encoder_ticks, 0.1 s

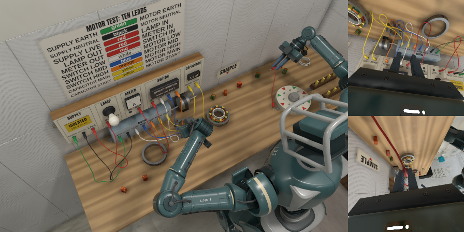R joints 100 59 -83 68 130 -95 -71, 516 -318 261, 2 67 -74, -100 3 0, 11. L joints 131 71 -109 131 82 -78 60, 434 272 247, 58 0 -82, 1 100 1, 26. Torso joints 366. Base. Camera -107 622 1288, 49 -27 -83, -49 -87 -1
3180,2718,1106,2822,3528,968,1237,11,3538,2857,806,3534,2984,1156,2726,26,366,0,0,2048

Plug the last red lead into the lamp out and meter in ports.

3215,2760,1130,2877,3521,1030,1386,0,3538,2857,806,3534,2984,1155,2726,26,366,0,0,2048
